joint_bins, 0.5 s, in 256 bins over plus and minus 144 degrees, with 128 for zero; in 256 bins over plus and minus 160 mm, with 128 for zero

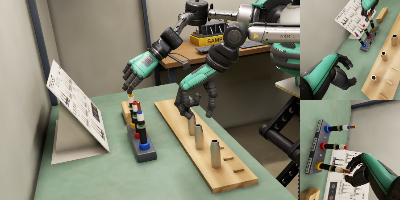R joints 110 34 -105 97 46 -55 17, 646 -88 165, 55 -45 -71, 64 77 0, 17, tips 15 31 125, 23 63 125, 6 63 125, -10 40 66, -22 39 59. L joints 125 74 -110 105 98 -58 1, 523 289 180, 0 1 -100, -87 50 1, 34, tips 15 -22 124, 24 -71 125, 6 -71 125, -10 -40 66, -21 -39 59. Torso joints 250. Base. Camera 774 1106 519, -15 -93 -32, -97 20 -12

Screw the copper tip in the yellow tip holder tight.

128 128 128 128 128 128 128 13 128 132 128 128 125 128 128 124 128 128 128 128 128 128 128 128 128 128 128 128 128 128 91 128 128 128 128 128 128 128 128 128 128 128 128 128 128 128 128 128 128 128
